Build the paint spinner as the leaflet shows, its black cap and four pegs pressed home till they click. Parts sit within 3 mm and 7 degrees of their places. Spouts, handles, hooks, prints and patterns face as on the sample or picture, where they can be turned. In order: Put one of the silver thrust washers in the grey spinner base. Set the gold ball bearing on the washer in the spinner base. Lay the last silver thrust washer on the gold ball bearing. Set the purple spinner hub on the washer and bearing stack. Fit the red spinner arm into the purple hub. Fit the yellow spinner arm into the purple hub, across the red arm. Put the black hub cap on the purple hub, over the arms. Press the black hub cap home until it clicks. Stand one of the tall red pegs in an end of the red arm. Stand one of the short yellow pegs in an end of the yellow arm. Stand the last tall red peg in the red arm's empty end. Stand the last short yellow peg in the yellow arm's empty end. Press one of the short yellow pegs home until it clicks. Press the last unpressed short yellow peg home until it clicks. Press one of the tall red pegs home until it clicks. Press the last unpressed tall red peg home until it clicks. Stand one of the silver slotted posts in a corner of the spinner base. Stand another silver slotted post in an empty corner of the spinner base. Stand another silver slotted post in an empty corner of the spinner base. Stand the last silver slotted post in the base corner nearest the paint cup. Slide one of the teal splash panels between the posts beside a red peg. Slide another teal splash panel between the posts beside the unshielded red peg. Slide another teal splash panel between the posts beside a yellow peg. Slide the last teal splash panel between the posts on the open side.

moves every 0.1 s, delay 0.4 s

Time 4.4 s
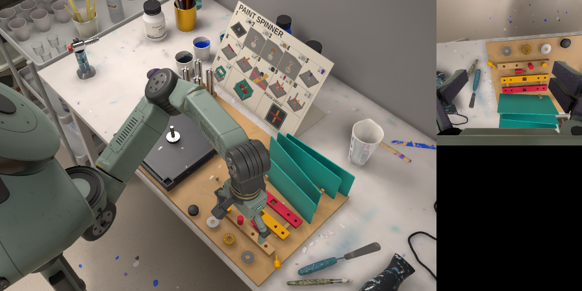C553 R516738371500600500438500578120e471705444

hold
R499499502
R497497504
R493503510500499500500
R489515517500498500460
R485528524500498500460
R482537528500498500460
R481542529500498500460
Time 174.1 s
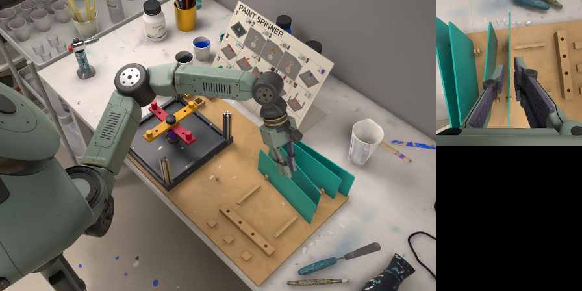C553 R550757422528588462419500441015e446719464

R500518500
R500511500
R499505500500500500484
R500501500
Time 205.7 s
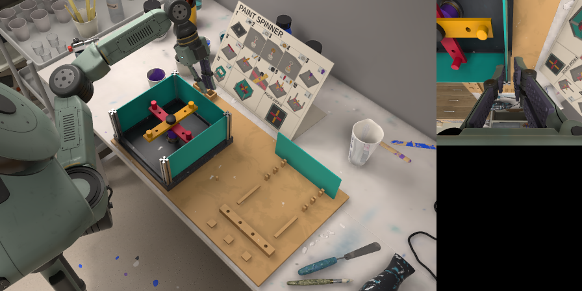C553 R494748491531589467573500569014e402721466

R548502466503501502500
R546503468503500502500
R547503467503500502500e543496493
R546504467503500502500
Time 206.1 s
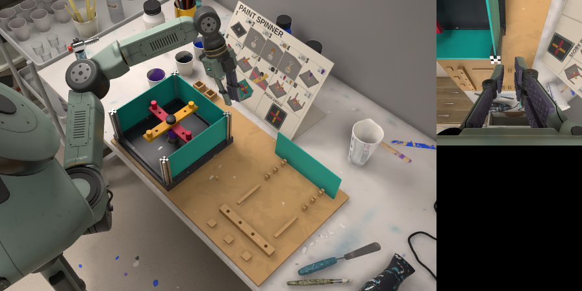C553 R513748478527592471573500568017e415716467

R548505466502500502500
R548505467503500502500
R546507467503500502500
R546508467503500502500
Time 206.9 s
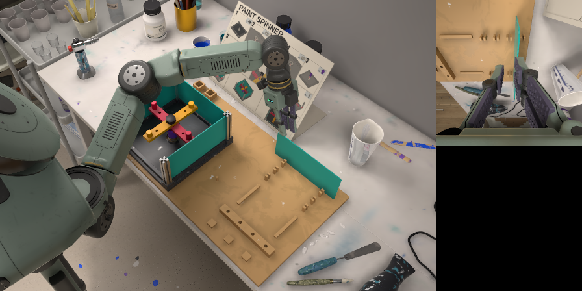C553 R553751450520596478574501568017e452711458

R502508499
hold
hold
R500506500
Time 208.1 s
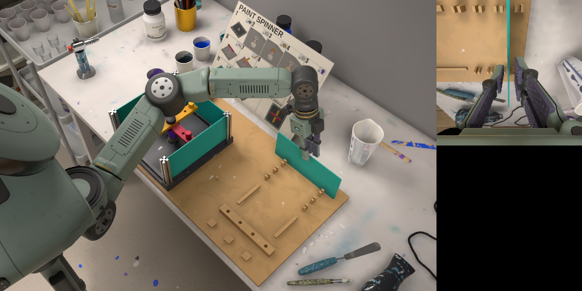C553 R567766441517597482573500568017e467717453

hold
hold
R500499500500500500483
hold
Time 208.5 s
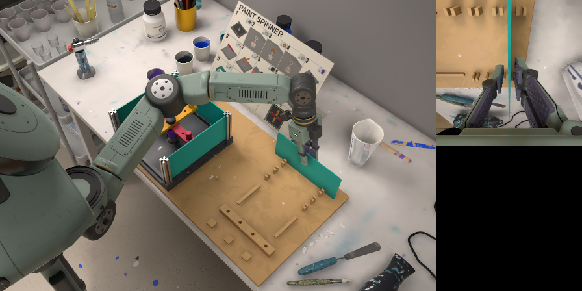C553 R567771440517597482573500568017e466719454

hold
hold
hold
hold
hold
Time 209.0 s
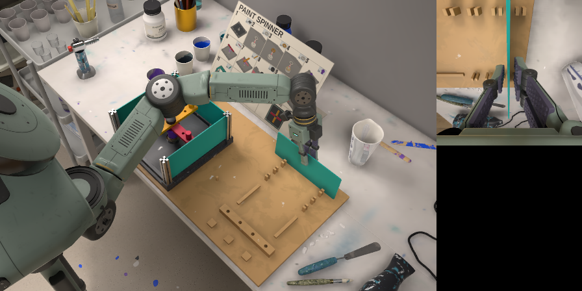C553 R567771441517597482573500568013e466719454

hold
R500497500
R500491500
R500478500
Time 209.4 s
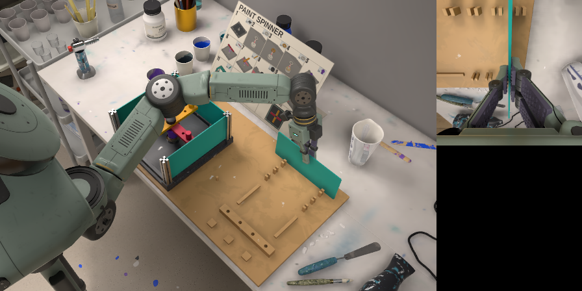C553 R567771441517597482573500568002e467719454

R500465500
R497455500
R492451500
R481453502e488486501
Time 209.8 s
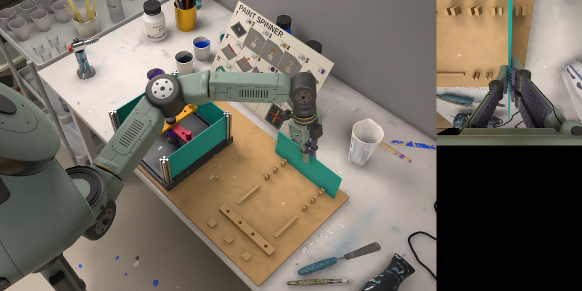C553 R567769441517597482573500568002e467719454

R467459504e476492511
R456468506
R450476506
R446482506
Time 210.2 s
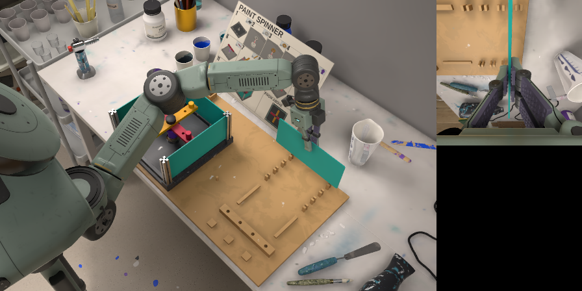C553 R566753441518597482573500568002e467711450

R445486506
R445489506499500501500
R443490506
R442492507
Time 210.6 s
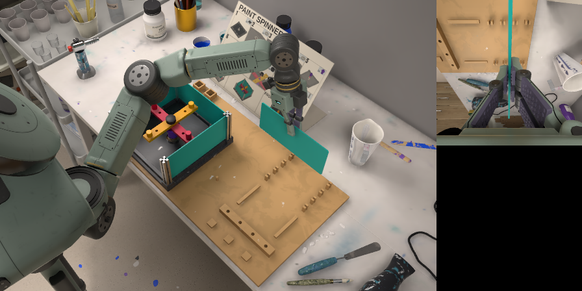C553 R550738442518597482573499568002e452707456

R443493506e448504506
R443495506
R442496506
R443496507
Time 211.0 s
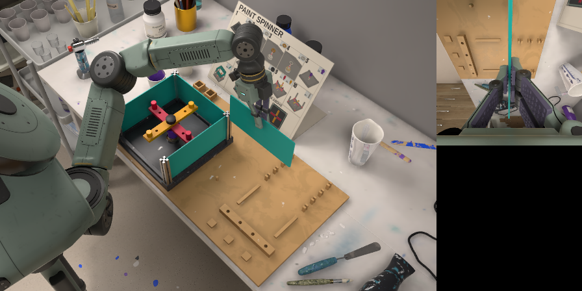C553 R527733444518597482573499568002e431704461

R443496507
R443497507
R443498506e450508487
R442498506
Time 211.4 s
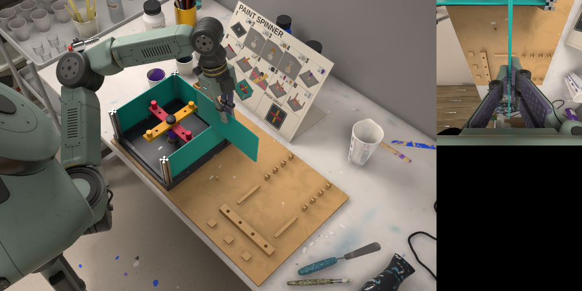C553 R504731447518597482573499568002e409705462

R443498506
R442499507
R442500507e453512474
R446502506e454502466
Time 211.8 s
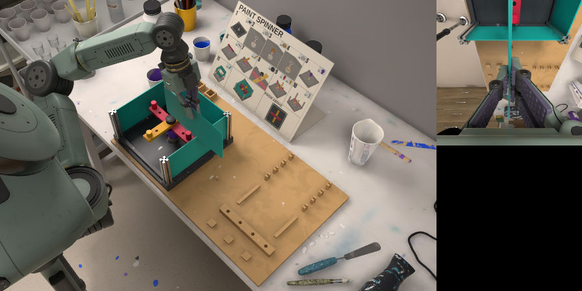C553 R480729449518597482573499568002e388709458

R451505505e458500464
R464507504e470499471
R479510502e481499480
R492508501e491498489
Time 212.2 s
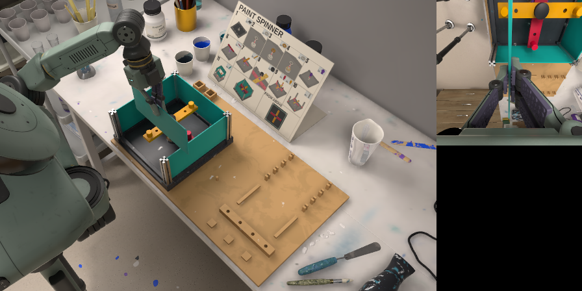C553 R457728452518597482573499568002e369714449

R498505500e497498495
hold
hold
R500502501501499501500
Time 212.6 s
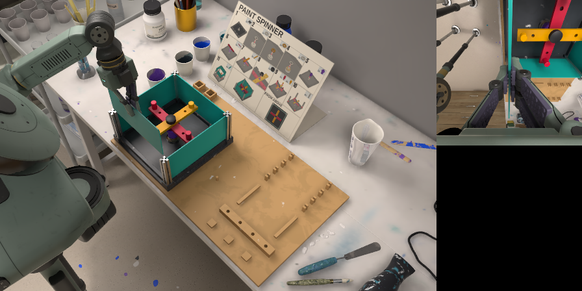C553 R442731453518597481573500568002e356714437

R500503501
R500503500501500501500
R500502499501500501500
R501503499501500501500
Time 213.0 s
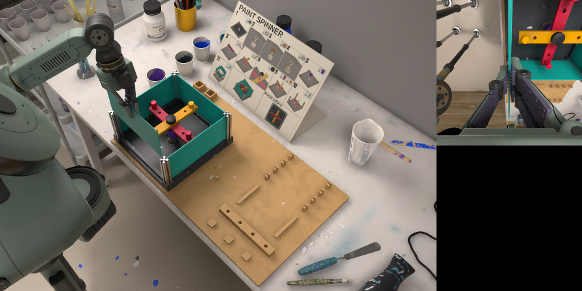C553 R441732453517597481573500568002e355714436

R501504499501500501500
R502505498501500501500
R503506497
R502506498
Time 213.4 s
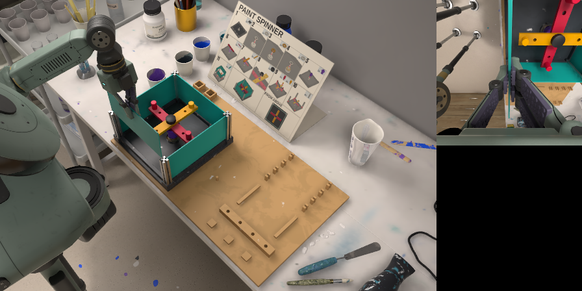C553 R441734453516597483573500569002e355713436

R500506500499500499500
R498507502498500498500
R497508503497500497500
R498506502
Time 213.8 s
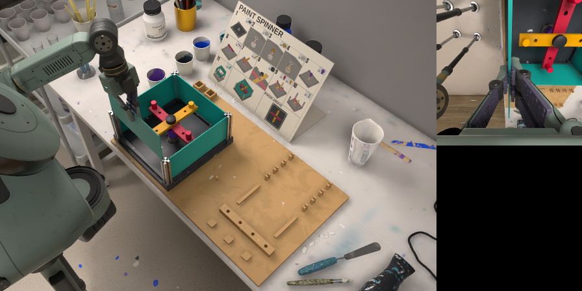C553 R442736452515598484573500569002e355713436

R499502501499500499500
hold
hold
hold
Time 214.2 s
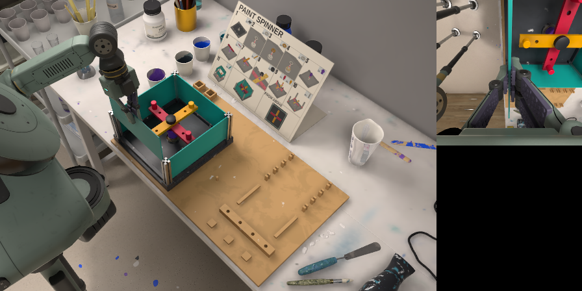C553 R441739453517597482573500569002e354716436

hold
hold
hold
R500504500
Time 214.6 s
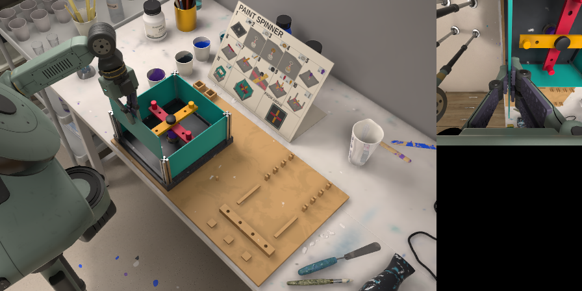C553 R441739453518597481573500569002e353717436

R500510500
R500519500e495506497
R500526500e493500491
R499531500e492503491
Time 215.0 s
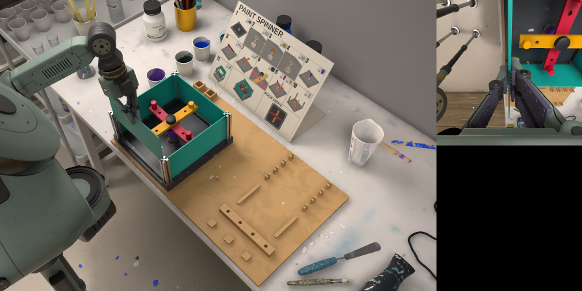C553 R441739453518597481573500569002e353717436

R499532500e493509495
R500532501
R500528500
R500522500
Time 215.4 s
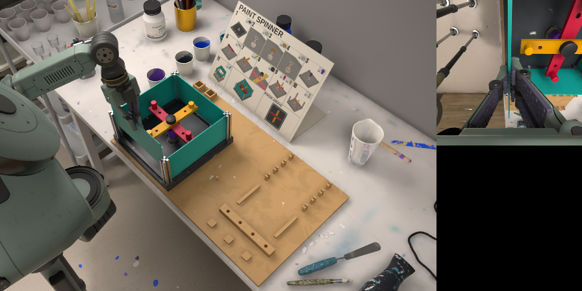C553 R441748453517597481573500569002e351719434

R500514500
R500508500
R500504500500500500510
R500501500500500500508
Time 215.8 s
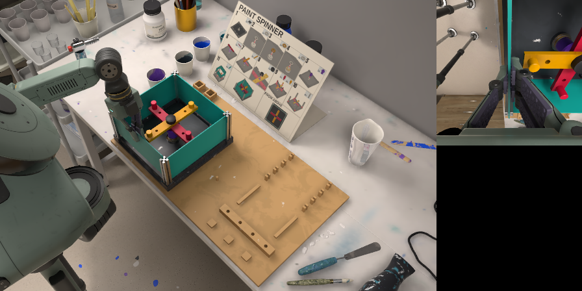C553 R441761453518597481573500569002e349723433

hold
hold
R500498500
R500494500
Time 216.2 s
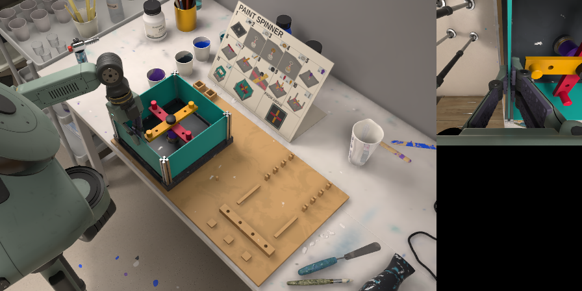C553 R441764453518597481573500569006e348725433

R500489500
R500479500
R501469498500500500540
R505459494500500500540
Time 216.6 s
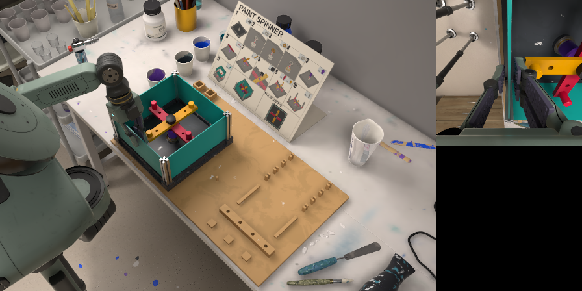C553 R441763453518597481573500569014e348725433

R508455490500500500540
R509458489500500500540
R509464489499500500540
R506476491499500500540
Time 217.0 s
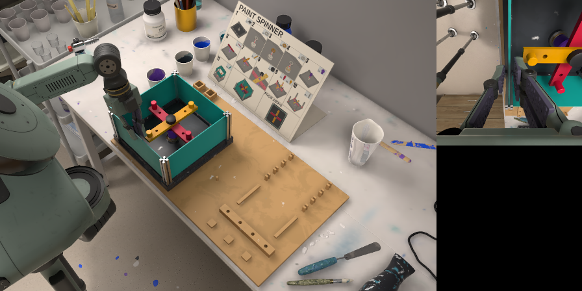C553 R441753453518597481573500569015e349721433

R504485495500500500538
R502494498
R501498499
R500500500
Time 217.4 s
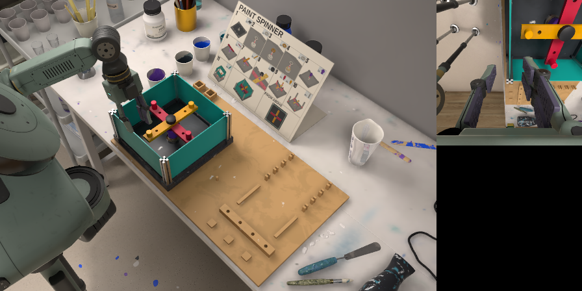C553 R445737448518597481573500569047e354711432

hold
hold
hold
hold
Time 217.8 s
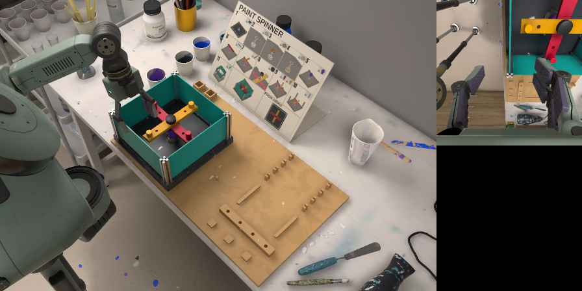C553 R446734447518597482573500569080e355708432

hold
hold
hold
hold
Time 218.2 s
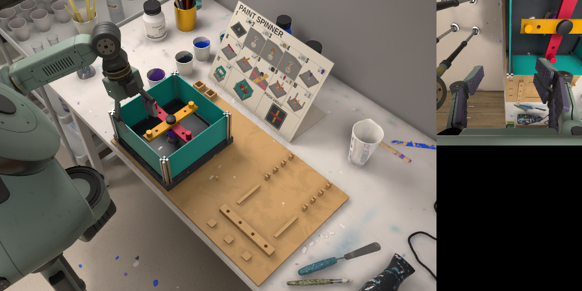C553 R446734447518597482573500569080e355708432

hold
hold
hold
hold
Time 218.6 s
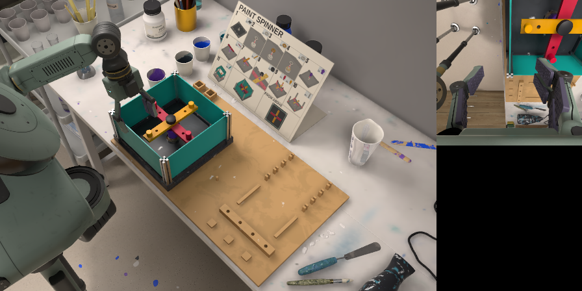C553 R446734447518597482573500569080e355708432

done
